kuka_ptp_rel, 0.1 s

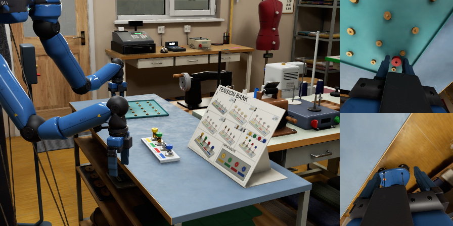R joints -9 23 91 0 -114 9, 556 -139 47, 0 0 -100, 0 -100 0, 94. L joints 78 28 78 0 -107 -121, 187 724 24, 0 0 -100, -69 -73 0, 37. Torso joints 690. Base. Camera 1086 -1371 652, -26 92 -29, 96 27 1

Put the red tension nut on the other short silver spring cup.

L: GRIP(20.1)
